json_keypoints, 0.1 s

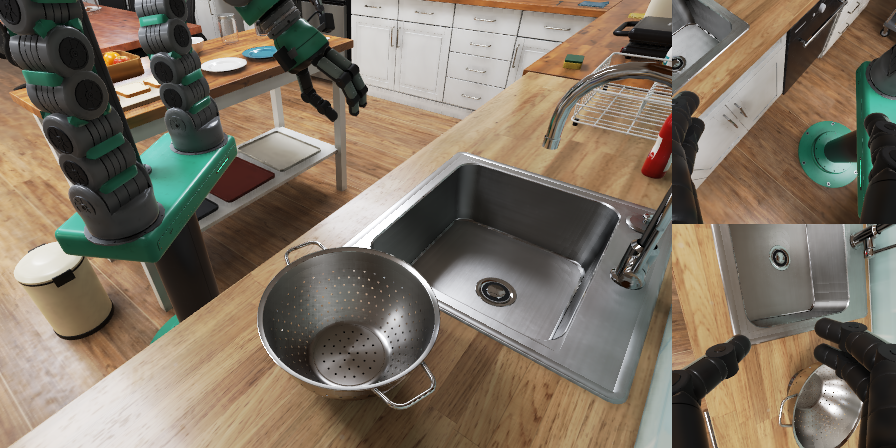R 608 -267 1190, 57 -1 -82, 69 -53 49, 51, tips 0 -36 145, 12 32 146, -12 32 146. L 427 119 1248, 7 -71 -71, -100 -10 0, 126, tips 0 75 145, 12 -74 147, -12 -74 147. Camera 711 -910 1451, -15 78 -61, 99 16 -3
{"right": {"points": [539.0, -265.0, 1288.9, 583.2, -247.9, 1173.1, 632.1, -285.2, 1207.8], "thumb": [0.0, -35.7, 144.8], "index": [11.5, 32.1, 146.2], "middle": [-11.5, 32.1, 146.2]}, "left": {"points": [419.1, 204.0, 1332.4, 354.3, 112.3, 1248.0, 499.7, 126.5, 1247.4], "thumb": [0.0, 75.2, 145.4], "index": [11.5, -74.1, 146.5], "middle": [-11.5, -74.1, 146.5]}}

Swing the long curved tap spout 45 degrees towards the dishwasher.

{"right": {"points": [585.4, -227.7, 1277.6, 631.0, -222.0, 1160.7, 682.6, -254.7, 1202.7], "thumb": [0.0, -36.2, 145.2], "index": [11.5, 35.1, 146.4], "middle": [-11.5, 35.1, 146.4]}, "left": {"points": [419.2, 204.3, 1332.3, 354.4, 112.4, 1248.1, 499.8, 126.6, 1247.4]}}
